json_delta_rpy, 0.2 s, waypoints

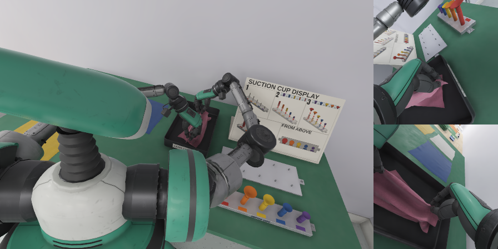R 605 -321 59, 0 1 -100, 32 95 1, 0, tips 15 37 125, 21 51 126, 4 50 126, -13 47 122, -28 49 109. L 418 -258 61, 1 0 -100, 32 95 0, 0, tips 15 -39 125, 22 -53 126, 4 -52 126, -13 -47 122, -28 -49 109. Base. Camera -124 -155 619, 74 -11 -67, -4 -99 11

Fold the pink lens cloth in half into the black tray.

{"right": {"position": {"x": 2.7, "y": 3.1, "z": 27.5}, "rotation": {"roll": -0.4, "pitch": 0.1, "yaw": 0.1}, "thumb": {"thumb_x": 2.0, "thumb_y": 18.7, "thumb_z": -6.8}, "index": {"index_x": -1.2, "index_y": -10.7, "index_z": -4.1}, "middle": {"middle_x": 0.6, "middle_y": -5.7, "middle_z": -2.9}, "ring": {"ring_x": 0.0, "ring_y": 0.7, "ring_z": 0.0}, "little": {"little_x": 0.1, "little_y": 0.3, "little_z": 0.0}}, "left": {"position": {"x": 3.6, "y": 2.9, "z": 27.6}, "rotation": {"roll": 0.1, "pitch": 0.1, "yaw": 0.0}, "thumb": {"thumb_x": 2.7, "thumb_y": -22.1, "thumb_z": -8.5}, "index": {"index_x": -1.9, "index_y": 12.3, "index_z": -4.9}, "middle": {"middle_x": 0.4, "middle_y": 4.9, "middle_z": -2.2}, "ring": {"ring_x": 0.0, "ring_y": -0.6, "ring_z": -0.1}, "little": {"little_x": 0.4, "little_y": -0.2, "little_z": 0.0}}, "base": {"forward": 0.1, "left": 0.0, "turn_left": 0.0}}
